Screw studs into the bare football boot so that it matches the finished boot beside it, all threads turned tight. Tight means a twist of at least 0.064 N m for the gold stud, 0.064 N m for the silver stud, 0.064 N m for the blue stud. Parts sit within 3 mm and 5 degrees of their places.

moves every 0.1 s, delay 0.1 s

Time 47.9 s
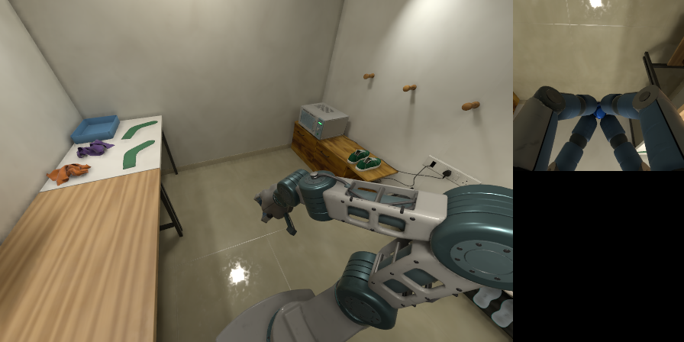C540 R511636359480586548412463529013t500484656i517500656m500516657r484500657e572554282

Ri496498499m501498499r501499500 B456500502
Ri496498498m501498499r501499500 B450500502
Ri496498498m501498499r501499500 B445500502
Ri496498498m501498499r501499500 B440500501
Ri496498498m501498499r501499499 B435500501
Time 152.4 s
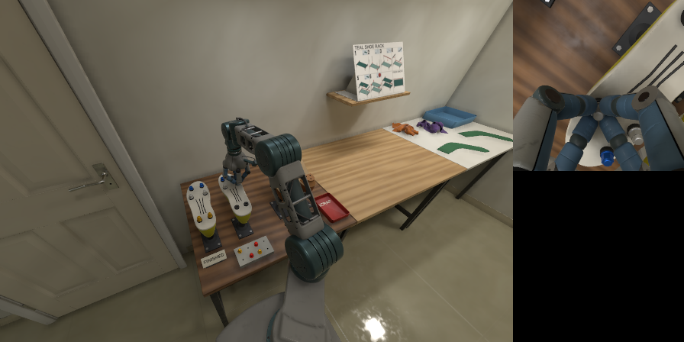C540 R477650411500600501402500479011t500485655i515500655m500515655r485500655e514571350

R500502500499556500500
R500502500500555500500
R500501500500555500500
R500502500500556500500e500500500
R500502500499556500500
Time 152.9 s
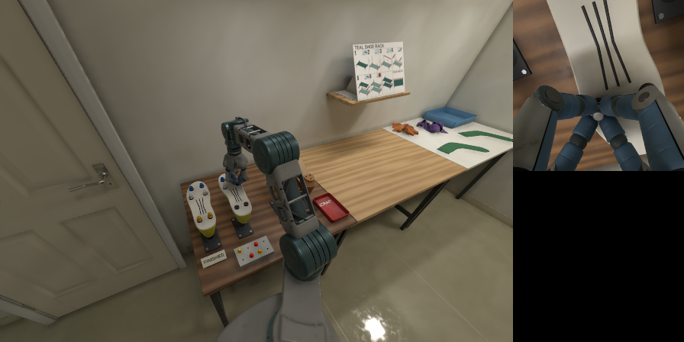C540 R477650411500600500429500570011t500485655i515500655m500515655r485500655e512569350

R500501500500555501500
R500502500500555500500
R500501500500556500500
R500502500499556500500
R500502500500556500500
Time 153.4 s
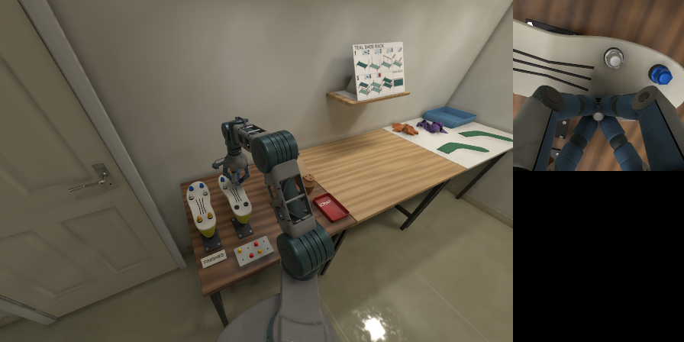C540 R477650411500600500519500598011t500485655i515500655m500515655r485500655e511568349

R500501500500555500500
R500501500500555500500
R500502500500556500500
R500502500500556500500
R500501500500556500500e498499500
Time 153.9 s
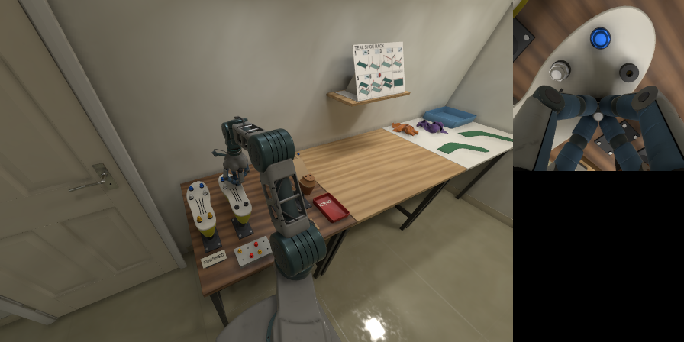C540 R477650411500600500592500538011t500485655i515500655m500515655r485500655e509567349

R500501500500555500500
R500501501500555500500
R500501501500553500500
R500499500500539500500
R500497500500523500500
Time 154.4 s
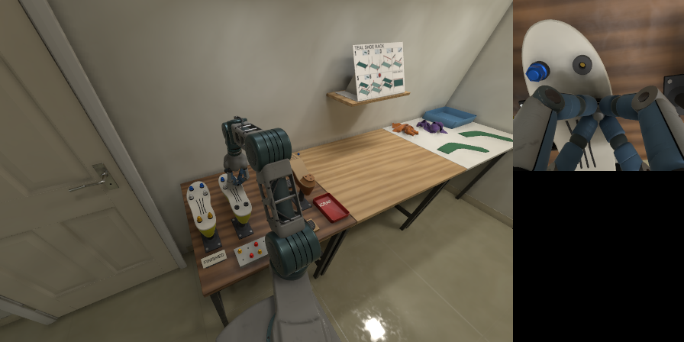C540 R477650411500600500583500445011t500485655i515500655m500515655r485500655e507566348

R500497501500511500500
hold
hold
R500500500500500500500t500505498
hold
hold
